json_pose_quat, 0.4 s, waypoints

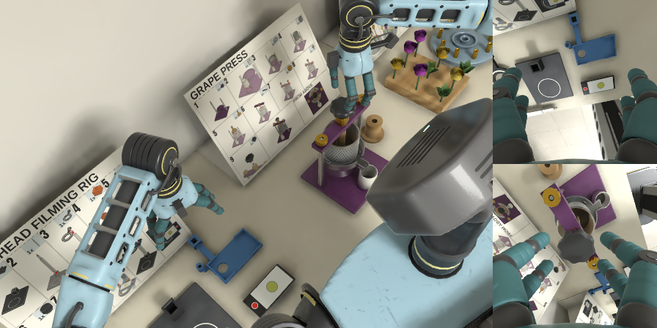R 451 -183 286, 0 1 -100, -97 26 1, 54, tips 19 -35 131, 19 35 131, -19 35 131, -19 -35 131. L 401 256 253, 0 0 -100, 0 -100 0, 112, tips 19 66 131, 19 -66 131, -19 -66 131, -19 66 131. Base. Camera -52 271 1014, 53 -20 -82, -51 -85 -13
{"right": {"position": [0.451, -0.183, 0.286], "rotation": [0.002, -0.610, 0.792, 0.006], "gripper": 0.054, "thumb": [0.019, -0.035, 0.131], "index": [0.019, 0.035, 0.131], "middle": [-0.019, 0.035, 0.131], "ring": [-0.019, -0.035, 0.131]}, "left": {"position": [0.401, 0.256, 0.253], "rotation": [0.001, 1.000, 0.000, -0.002], "gripper": 0.112, "thumb": [0.019, 0.066, 0.131], "index": [0.019, -0.066, 0.131], "middle": [-0.019, -0.066, 0.131], "ring": [-0.019, 0.066, 0.131]}, "base": [0.000, 0.000, 0.000]}

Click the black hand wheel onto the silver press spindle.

{"right": {"position": [0.433, -0.272, 0.311], "rotation": [0.001, -0.610, 0.792, 0.001], "gripper": 0.055, "thumb": [0.019, -0.036, 0.131]}, "left": {"position": [0.401, 0.255, 0.253], "rotation": [0.000, 1.000, 0.000, -0.001]}}
